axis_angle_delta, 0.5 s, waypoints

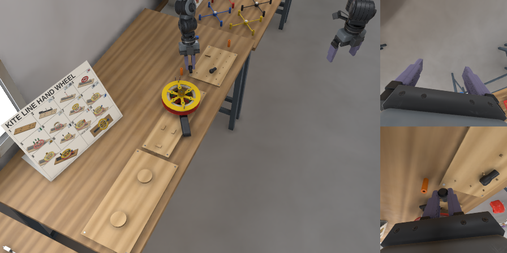R 69 -514 859, 35 -7 -94, 19 98 0, 21. L 462 -18 1118, 0 0 -100, 0 100 0, 94. Base. Camera 1260 -938 2097, -55 20 -81, 34 94 0

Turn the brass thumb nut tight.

right position: 7.0 -4.6 4.0; rotation: -0.02 0.58 0.82 33.2; gripper: 0.0
left position: 0.1 0.0 0.0
base: 0.0 0.0 0.0
